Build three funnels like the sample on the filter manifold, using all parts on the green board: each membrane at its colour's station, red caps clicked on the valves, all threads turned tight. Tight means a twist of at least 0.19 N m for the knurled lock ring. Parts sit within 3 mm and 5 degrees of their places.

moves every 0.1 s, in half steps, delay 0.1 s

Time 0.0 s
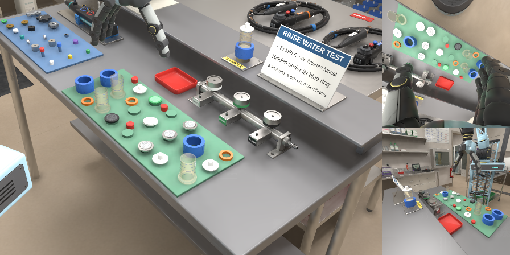C537 R466628504500600500409500541152t500408676i530590678m500590678r470590678e436487418

hold
Ri500503499r500503499
Ri500513494r500513494
Ri500520490r500520490
Ri500528482r500528482
Ri500522485r500522485
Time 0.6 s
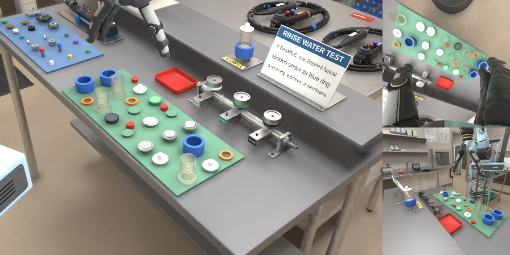C537 R466628504500600500409500541152t500408676i530605672m500590678r470605672e436487418

Ri500515489r500515489
Ri500508494r500508494
hold
hold
R500506504500498500500t500504500m500497500
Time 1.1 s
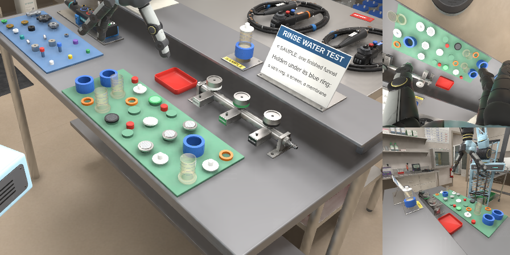C537 R466628504500600500409500541152t500407676i530624658m500590678r470624658e436487418

R502516512500496500500t500507500m500493500
R504526529500494500500t500510500m500490500
R508532548500488500500t500511500m500489500
R507538569500484500500t500510499m500490499
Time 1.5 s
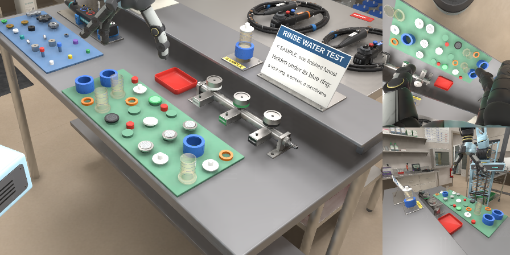C537 R466631508500600500408500538142t500416676i530623658m500581679r470623658e438489421

R510544583500480500500t500508499m500490499
R511546585500480500500t500507499m500490499
R509544577502480499500t500506500m500496500
R507540555502486499500t500507500m500497500
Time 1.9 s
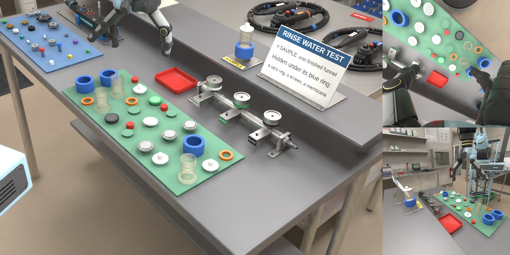C537 R468640524499600499403500526120t500426676i530623658m500569678r470623658e446499433

R504536537502490499500t500503501i500499500m500486501r500499500
R503530519t500497500i500501499m500498500r500501499
R502522508t500499500i500502498r500502498
R500510500t500502500m500504500
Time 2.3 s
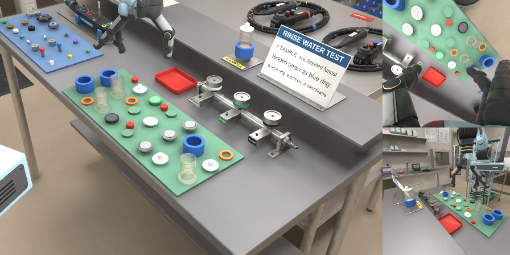C537 R470647530500600499402500520111t500428676i530621661m500562678r470621661e451506441

R499504498t500504500i500505496m500503500r500505496
hold
Ri500503497r500503497
Ri500501499r500501499
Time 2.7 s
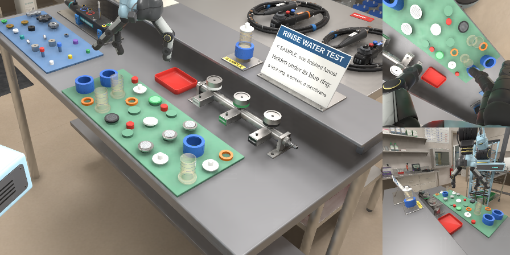C537 R469648530500600500402500520112t500430676i530625657m500566678r470625657e451507442

R497500499500498500500t500502500m500498500
R493504499500494500500t500506500m500495500
R484510500500486500500t500509500m500491500
R468516499500474500500t500511500m500489500
R449520498500462500500t500509500m500488500
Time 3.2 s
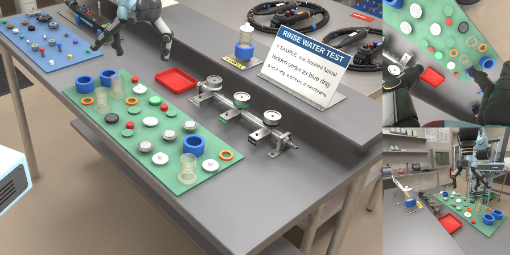C537 R468649530500600500401500515104t500435676i530625657m500562678r470625656e451507442

R430526496500448500500t500507500m500488500
R415530498500438500500t500505500m500488495
R401534496501432502500t500506500m500488490
R392538497501430502500t500507500m500489485
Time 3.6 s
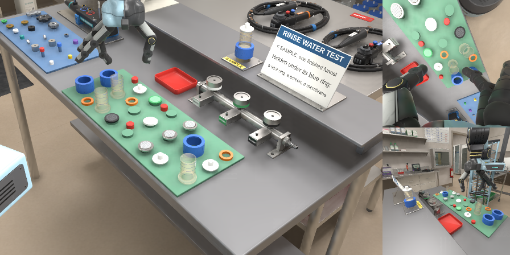C537 R455654530500600500402500482081t500443676i530625657m500547677r470625657e450508444

R397542494500430500500t500508497m500490486
R408546497500434500500t500510492m500491491
R426552497500444500500t500511487m500497496
R442556497499456503500t500511484m500497499
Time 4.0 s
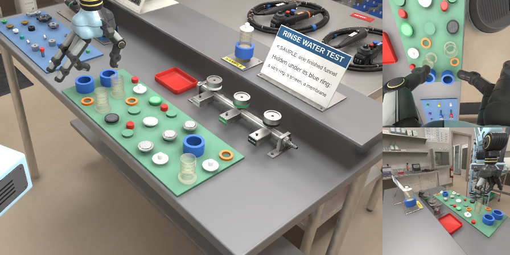C537 R435662530501600500422500438057t500452674i530625657m500533661r470625657e448511450

R461560498499470503500t500511488
R477564499500482500500t500507498i500499501m500496499r500499501
R490562498500492500500t500504504i500495504m500486495r500495504
R496554500t500495502i500499500m500500501r500499500
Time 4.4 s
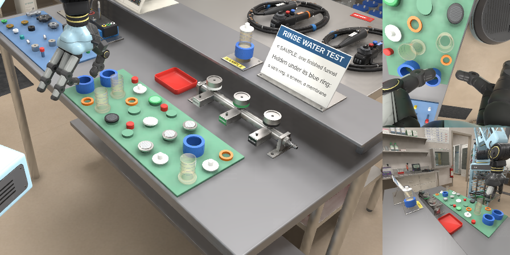C537 R426674530500600499438499421041t500466659i530625657m500530660r470625657e449518457

R503540501t500499497i500501499m500503501r500501499
R502526499t500500496
Rt500503498
R500502500t500502499
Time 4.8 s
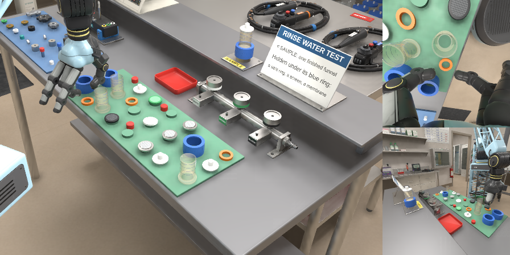C537 R426683530500600499439499421040t500465659i530625657m500529660r470625657e449523462

Rt500502499
hold
Rt500501500
R501508497
R501520497
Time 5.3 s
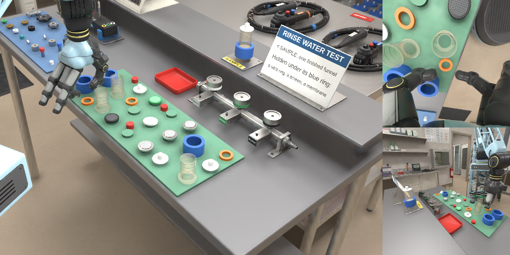C537 R426683530500600499439499421039t500467658i530625657m500530660r470625656e449523462

R501530497
R502532499501500502500
R504526498
R502518499
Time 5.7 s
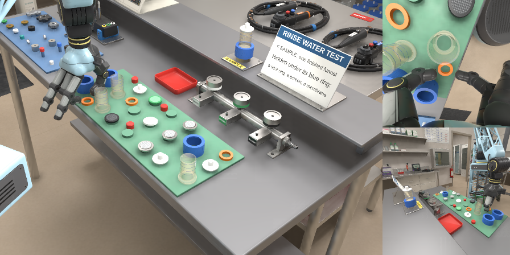C537 R426689529499600499439499421039t500468658i530625657m500530660r470625657e449526464

R500510500t500504500m500497500
Rt500507500m500493500
Rt500511500m500490500
Rt500504500m500496500
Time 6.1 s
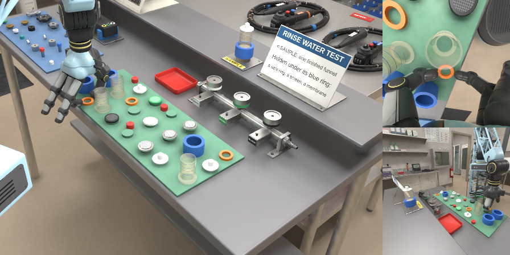C537 R426691529499600500439499421031t500472658i530625657m500526660r470625657e450528466

Rt500500499i500497503m500498499r500497503
R499502498t500500498i500493506m500496497r500493506
Ri500493506r500493506
Rt500503498i500493506m500495498r500493506
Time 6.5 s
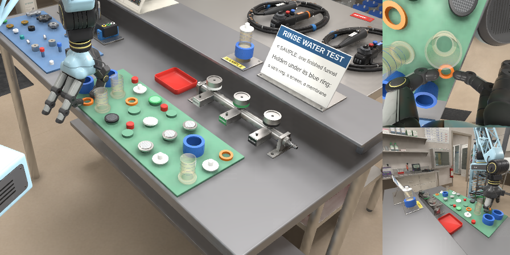C537 R426691529499600500439499421028t500472658i530621660m500524660r470621660e450528466

Rt500503499i500492506m500496499r500492506
R500494500i500492506r500492506
R500484500
R502462499500502500500t500504499i500494504m500495498r500494504
